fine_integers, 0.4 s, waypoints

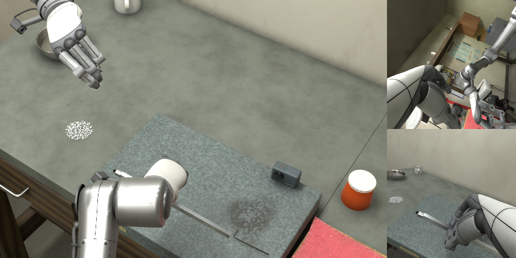R 626 4 179, -17 30 -94, 68 73 11, 0, tips 18 40 123, 19 62 124, 7 49 67, -11 46 60. L 550 88 401, 53 -47 -71, 8 86 -51, 20, tips 16 -25 122, 17 -76 123, 7 -47 80, -11 -43 71. Camera 565 -689 1092, 14 67 -73, 98 -18 2
62582,430,17930,-10159,-26623,-3190,0,1797,4045,12252,1921,6188,12423,719,4852,6736,-1074,4628,6046,54961,8832,40065,-954,24834,-7079,1976,1559,-2540,12175,1717,-7592,12328,694,-4680,7975,-1074,-4345,7120

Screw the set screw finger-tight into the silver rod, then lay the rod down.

60909,6023,10209,-9498,-29090,-393,0,1397,7044,10552,2420,3601,10707,717,4854,6728,-1076,4631,6038,54721,9884,40207,-945,24881,-7016,1992,1603,-2527,12179,1715,-7596,12324,696,-4681,7984,-1078,-4378,7064
